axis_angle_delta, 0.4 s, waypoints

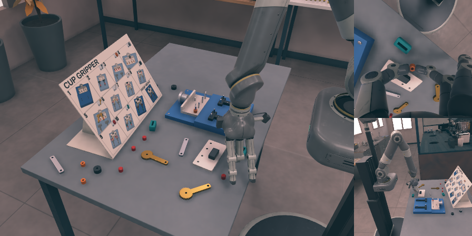R 363 88 39, 0 0 -100, -53 85 0, 10, tips 0 -19 158, 30 114 166, 0 14 160, -30 113 166. Base. Camera 228 822 750, 33 -72 -61, -91 -42 0

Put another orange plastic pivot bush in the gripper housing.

position: 6.1 -6.1 2.2; rotation: 0.00 0.00 -1.00 22.7; gripper: 0.0; thumb: 0.0 0.2 -0.1; index: 0.0 0.0 0.0; middle: 0.0 -0.3 -0.1; ring: 0.0 -0.2 0.1
